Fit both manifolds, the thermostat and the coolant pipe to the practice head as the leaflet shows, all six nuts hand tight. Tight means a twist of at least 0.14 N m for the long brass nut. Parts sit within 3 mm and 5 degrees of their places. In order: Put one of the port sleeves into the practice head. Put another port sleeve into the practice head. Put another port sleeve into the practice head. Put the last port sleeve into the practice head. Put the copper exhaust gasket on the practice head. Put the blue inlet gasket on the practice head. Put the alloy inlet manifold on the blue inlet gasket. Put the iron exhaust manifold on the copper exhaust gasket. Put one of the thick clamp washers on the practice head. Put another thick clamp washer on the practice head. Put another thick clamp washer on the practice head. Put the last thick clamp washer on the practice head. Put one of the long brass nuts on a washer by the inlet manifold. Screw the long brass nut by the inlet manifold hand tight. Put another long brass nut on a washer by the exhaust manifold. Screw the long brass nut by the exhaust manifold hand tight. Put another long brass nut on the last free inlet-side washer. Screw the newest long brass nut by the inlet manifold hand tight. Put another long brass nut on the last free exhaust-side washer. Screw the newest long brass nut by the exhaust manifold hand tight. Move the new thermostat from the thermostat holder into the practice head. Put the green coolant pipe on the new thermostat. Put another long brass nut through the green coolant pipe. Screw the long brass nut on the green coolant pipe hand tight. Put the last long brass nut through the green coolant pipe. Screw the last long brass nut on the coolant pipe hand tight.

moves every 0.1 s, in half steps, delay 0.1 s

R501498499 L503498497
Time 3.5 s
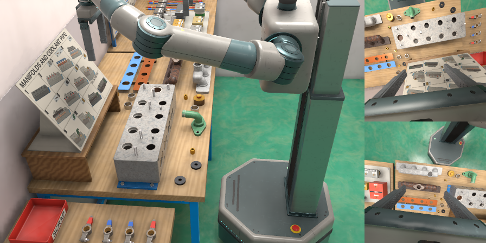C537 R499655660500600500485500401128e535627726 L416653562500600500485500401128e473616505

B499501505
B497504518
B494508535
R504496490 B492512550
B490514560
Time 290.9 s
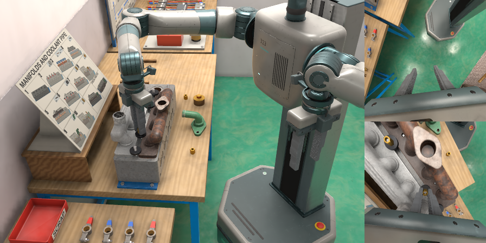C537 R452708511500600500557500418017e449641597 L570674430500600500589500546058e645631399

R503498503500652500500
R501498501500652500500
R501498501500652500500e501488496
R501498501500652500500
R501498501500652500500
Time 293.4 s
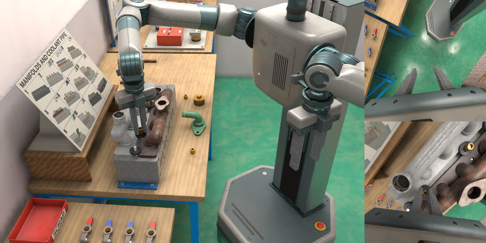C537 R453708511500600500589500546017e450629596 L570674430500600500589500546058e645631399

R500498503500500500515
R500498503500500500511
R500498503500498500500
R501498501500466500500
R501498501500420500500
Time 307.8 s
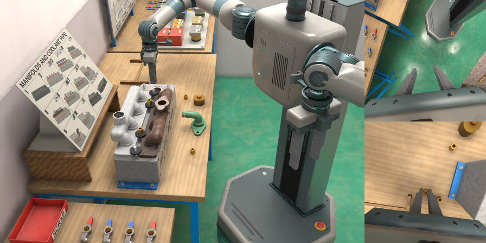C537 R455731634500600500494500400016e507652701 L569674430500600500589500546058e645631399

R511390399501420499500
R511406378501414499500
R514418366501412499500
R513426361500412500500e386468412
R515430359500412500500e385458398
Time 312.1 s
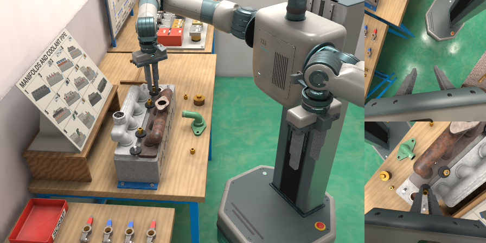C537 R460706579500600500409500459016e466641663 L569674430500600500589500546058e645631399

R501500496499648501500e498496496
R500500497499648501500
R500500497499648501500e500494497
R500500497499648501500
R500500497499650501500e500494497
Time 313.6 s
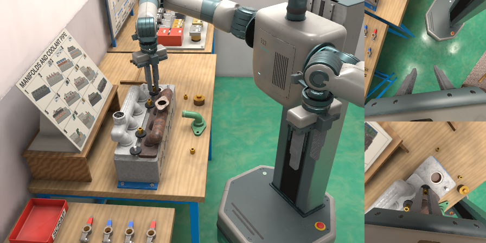C537 R460707578500600500588500547016e466638663 L570674430500600500589500546058e645631399

R500500500500508500500
hold
hold
R501498501500500500500
hold
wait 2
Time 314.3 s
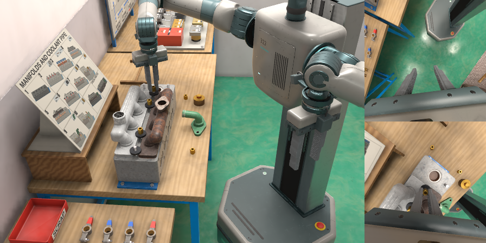C537 R460707578500600500593500538016e466638663 L569674430500600500589500546058e645631399

R501498501500500500514
R501498501500500500512
hold
hold
R500500500500482500500
R500500500499438501500
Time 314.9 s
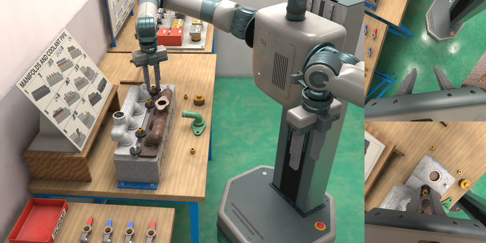C537 R460707578500600500593500538028e466638663 L569674430500600500589500546058e645631399

R500500500500394500500
R501500501500366500500e499502499
R501500501500354500500
R501500501500350500500
R501498501500350500500
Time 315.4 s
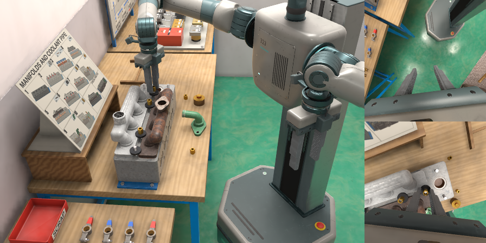C537 R460707578500600500548500588028e466638663 L569674430500600500589500546058e645631399

R501498501500350500500e499506499
R501498501500350500500
R501500501500348500500e498502496
R501500501500348500500
R501500501499348499500
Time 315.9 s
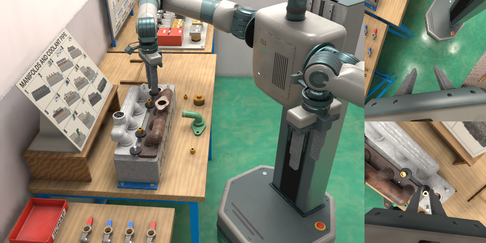C537 R460707578500600500446500584028e465640663 L569674430500600500589500546058e645631399

R501498501499348499500e500504497
R501498501500350500500
R501498501500350500500
R501498501500350500500e498500496
R501498501500348500500
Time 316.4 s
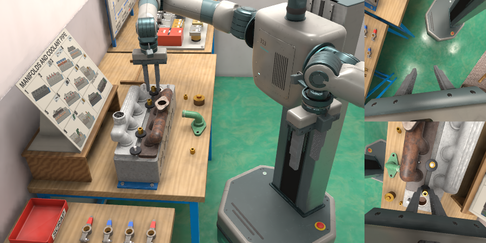C537 R460707578500600500400500492028e466641663 L569674430500600500589500546058e645631399

R501498501500348500500
R501498501500348500500
R501500501501348499500e497504500
R501500501501348499500
R501498501500350500500
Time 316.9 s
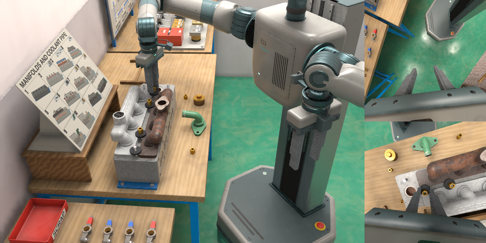C537 R460707578500600500460500408028e465642663 L569674430500600500589500546058e645631399

R501498501500350500500e499504499
R501498501500350500500
R501498501500348500500
R501498501500348500500e499502499
R501500501500366500472
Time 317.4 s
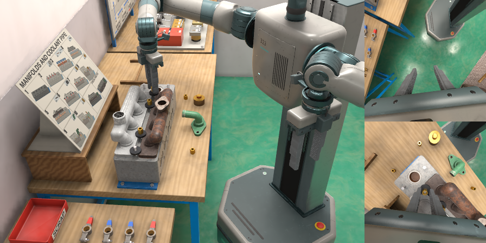C537 R460707578500600500562500421028e465643663 L569674430500600500589500546058e645631399

R501500501500410500500
hold
hold
R501500501500514500500
R501500501500562500500
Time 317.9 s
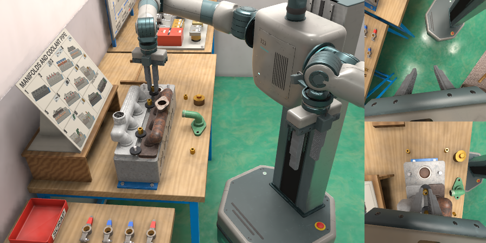C537 R460707578500600500596500471016e465643663 L569674430500600500589500546058e645631399

R501500501500606500500e500494500
R501500501500634500500
R501500501501646501500
R503500500501650501500
R503500500500652500500e498496496
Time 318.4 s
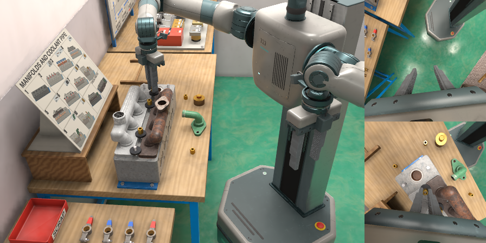C537 R460707578500600500556500417016e465642663 L569674430500600500589500546058e645631399

R503500500500652500500
R503500500500652500500
R504500498500652500500e498494496
R503500497500652500500
R503500497499652501500
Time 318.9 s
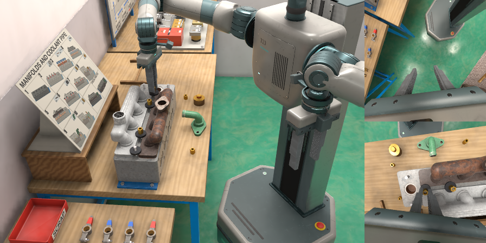C537 R460707579500600500453500412016e465642663 L569674430500600500589500546058e645631399

R503500497499652501500e500492497
R503500497499652501500
R501500496499652501500
R501500496499652501500
R501500496499652501500e498494496
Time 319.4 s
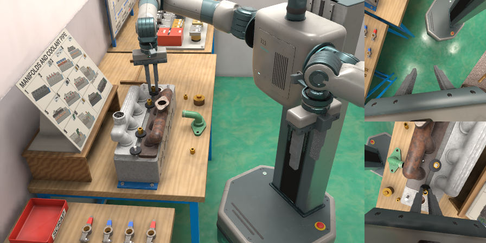C537 R460707579500600500400500500016e466641663 L569674430500600500589500546058e645631399

R500500497499652501500
R498500496499652501500
R498500496500652503500e497494494
R498500496501652501500
R497500497501650501500
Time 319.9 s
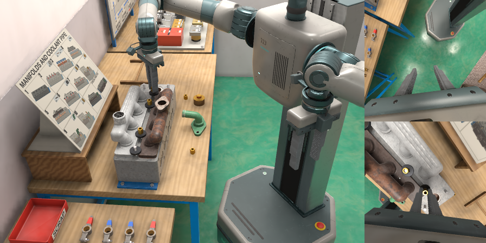C537 R461707579501600500453500588016e466640663 L570674430500600500589500546058e645631399

R497500497500652503500e498492496
R499500499500652503500
R499500499500652503500
R499500499500652503500e499494499
R499500499499634501500
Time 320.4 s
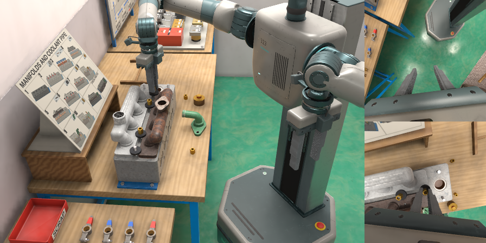C537 R461707578500600500556500583016e466639663 L570674430500600500589500546058e645631399

R499500499500590500500
hold
hold
hold
hold
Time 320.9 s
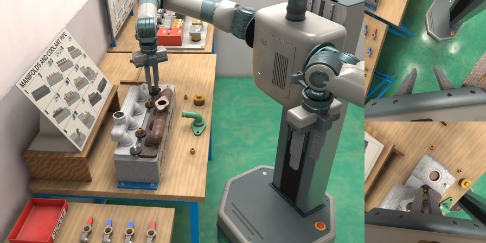C537 R461707578501600500593499536016e466638663 L570674430500600500589500546058e645631399

R501498501
hold
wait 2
R501498501500500500515
R501498501500500500512
hold
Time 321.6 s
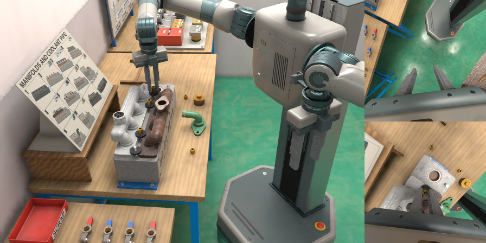C537 R461707578500600500593500536031e466638663 L569674430500600500589500546058e645631399

R500500500500472500500
R500500500500426500500
R500500500500388500500
R501498501500366500500e499500499
R501498501499358501500
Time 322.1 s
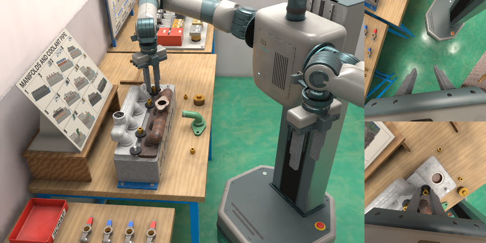C537 R460707578501600500577499563028e465639663 L569674430500600500589500546058e645631399

R501498501499356501500
R501498501500356500500
R500498503500356500500e498504496
R500498503500356500500
R501500501500356500500
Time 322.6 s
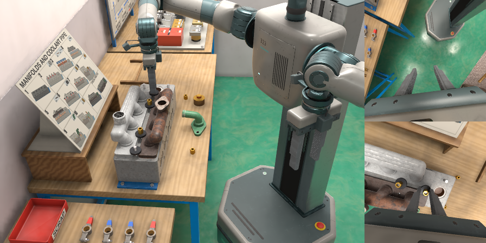C537 R460707578500600500487500599028e465640663 L569674430500600500589500546058e645631399

R501500501500356500500e498502496
R501500501500354500500
R501498501500354500500
R501498501500356500500
R501498501500356500500e498502496
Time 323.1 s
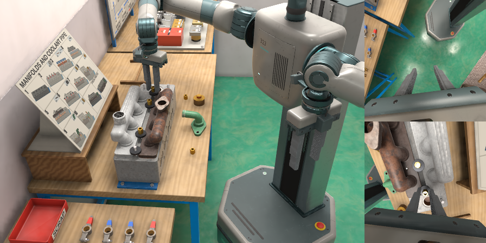C537 R460707578500600500408500540028e465641663 L569674430500600500589500546058e645631399

R501498501501356499500
R501498501501356499500
R501500501501356499500
R501500501499354499500e500502497
R501498501499354499500
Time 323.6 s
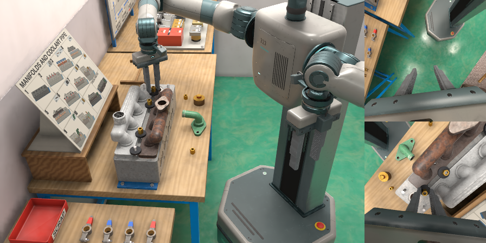C537 R460707578500600500419500442028e465642663 L569674430500600500589500546058e645631399

R501498501500356500500
R501498501500356500500
R501500501500356500500e499504499
R501500501500356500500
R501498501500356500500
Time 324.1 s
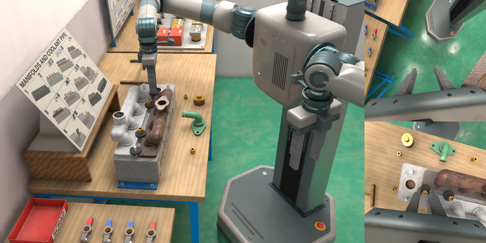C537 R460707578500600500508500400028e465643663 L569674430500600500589500546058e645631399

R501498501500354500500e498498496
R501498501500354500500
R501498501500372500472
R501498501500414500500
hold
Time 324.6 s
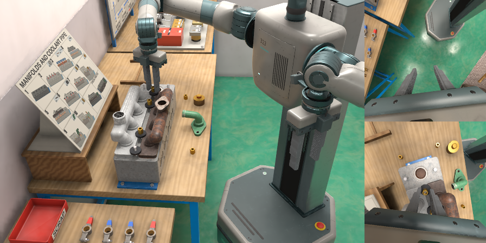C537 R460707578500600500589500454017e465643663 L569674430500600500589500546058e645631399

hold
R501498501500514500500
R501498501500562500500
R501498501501606501500
R501500501501636501500e497496494
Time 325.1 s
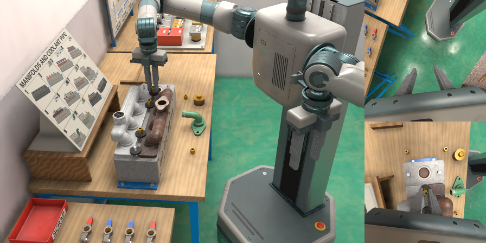C537 R460707578500600500592500461017e465643663 L569674430500600500589500546058e645631399

R501500501500646500500
R503500500500650500500e500488500
R503500500500652500500
R503500500500652500500
R503500500500652500500
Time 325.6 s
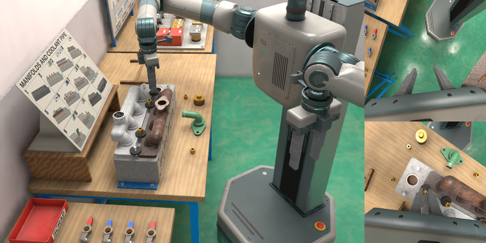C537 R460707579500600500516500401017e465642663 L569674430500600500589500546058e645631399

R504500498500652500500
R504500498501652501500e497494494
R503500497501652501500
R503500497499650501500
R503500497499650501500e500494500
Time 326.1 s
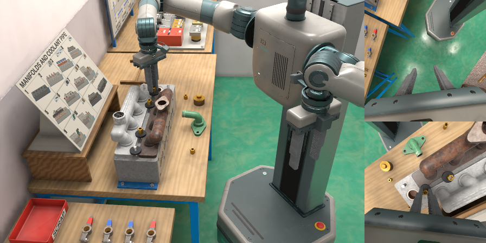C537 R460707579500600501421500439017e465642663 L569674430500600500589500546058e645631399

R501500496499652501500
R501500496499652501500
R501498496499652501500e498496496
R501498496499652501500
R498498496499652501500
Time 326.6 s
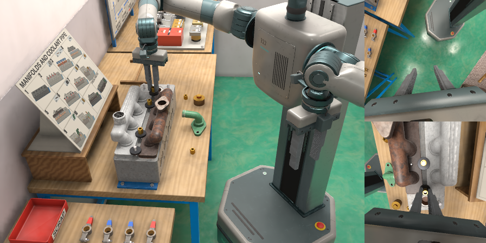C537 R461707579500600501409500541017e465641663 L569674430500600500589500546058e645631399

R498498496499652501500e500492497
R498498496500652503500
R497498497500652503500
R497498497500652503500
R499498499500652503500e500492500
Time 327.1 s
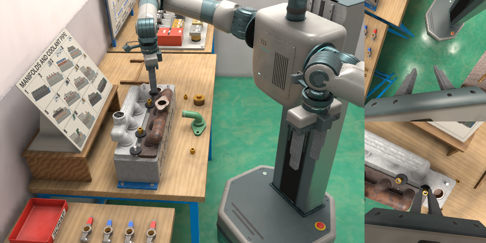C537 R461707579501600500493500600016e466640663 L570674430500600500589500546058e645631399

R499498499500652503500
R499498499500652503500
R499498499501634501500
R499498499501590501500
hold
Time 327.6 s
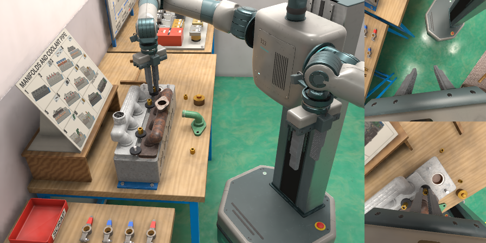C537 R461707578500600500584500554016e466639663 L569674430500600500589500546058e645631399

R500498500
hold
hold
R499498501500500500515
R499498501500500500512
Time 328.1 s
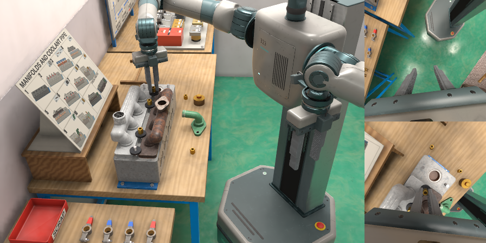C537 R461707578500600500593500537016e466639663 L569674430500600500589500546058e645631399

hold
hold
R501498501499496501500
R501498501499462501500e500496497
R501500501500418500500
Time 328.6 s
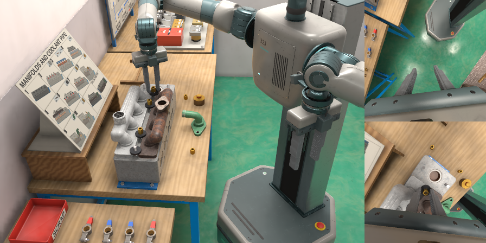C537 R460707578500600500593500538028e466639663 L569674430500600500589500546058e645631399

R501500501500382500500
R501500501500364500500e498500496
R501498501500358500500
R501498501500356500500
R503498500500356500500
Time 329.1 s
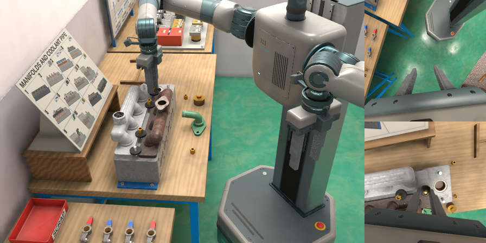C537 R460708578500600500533500594028e466639663 L569674430500600500589500546058e645631399

R501498501500356500500e499504499
R501498501500356500500
R501498501500354500500
R501498501500354500500e498502496
R501500501500356500500
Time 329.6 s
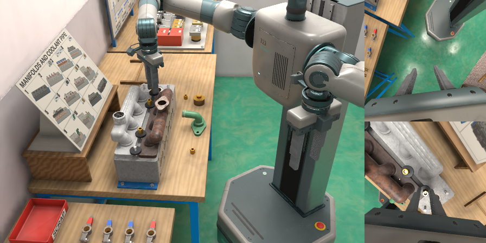C537 R460707578500600500436500577028e465640663 L569674430500600500589500546058e645631399

R501500501499356499500
R501498501499356499500e500502497
R501498501500356500500
R501498501500356500500
R501500501500354500500
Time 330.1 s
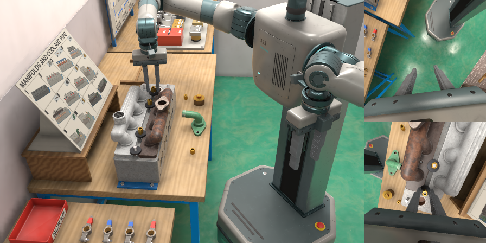C537 R460707578500600500401500485028e466641663 L569674430500600500589500546058e645631399

R501500501500354500500e498504496
R501498501500356500500
R501498501500356500500
R501498501500356500500e498500496
R501498501501356499500
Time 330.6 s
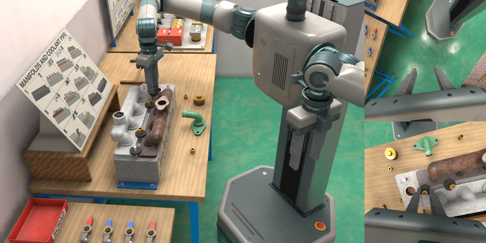C537 R460707578500600500462500407028e465642663 L569674430500600500589500546058e645631399

R501498501500356500500
R501500501500354500500
R501500501500354500500e499502499
R501498501500356500500
R501498501500356500500
